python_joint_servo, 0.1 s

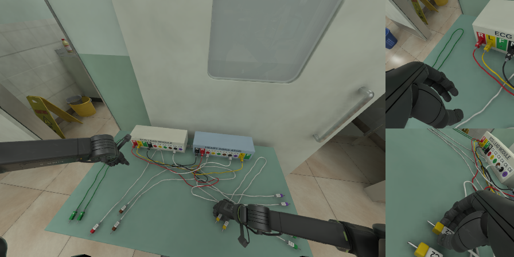R joints 20 61 -81 124 -164 31 -144, 258 -117 14, -11 10 -99, 64 77 1, 11, tips 13 28 105, 20 51 106, 5 51 106, -9 33 56, -18 33 50. L joints 107 67 -134 124 -126 68 -49, 433 309 173, 1 -30 -95, -48 -84 26, 19, tips 12 -23 104, 20 -55 105, 5 -55 105, -8 -34 55, -18 -32 50. Torso joints 802. Base. Camera 134 1 694, 70 0 -71, 1 -100 0
right.servo_j([0.348, 1.058, -1.418, 2.163, -2.870, 0.547, -2.517])
right.gripper.move(0.011)
right.move_thumb(0.013, 0.028, 0.105)
right.move_index(0.020, 0.051, 0.106)
right.move_middle(0.005, 0.051, 0.106)
right.move_ring(-0.009, 0.033, 0.056)
right.move_little(-0.018, 0.033, 0.050)
left.servo_j([1.868, 1.176, -2.343, 2.163, -2.203, 1.194, -0.849])
left.gripper.move(0.019)
left.move_thumb(0.012, -0.023, 0.104)
left.move_index(0.020, -0.055, 0.105)
left.move_middle(0.005, -0.055, 0.105)
left.move_ring(-0.008, -0.034, 0.055)
left.move_little(-0.018, -0.032, 0.050)
torso.move(0.802)
base.move(0.000, 0.000, 0.000)

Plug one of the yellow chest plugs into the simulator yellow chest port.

right.gripper.move(0.000)
right.move_thumb(0.014, 0.036, 0.102)
right.move_index(0.019, 0.048, 0.105)
right.move_middle(0.005, 0.047, 0.104)
left.move_thumb(0.012, -0.024, 0.104)
left.move_middle(0.005, -0.055, 0.106)
left.move_ring(-0.009, -0.034, 0.055)
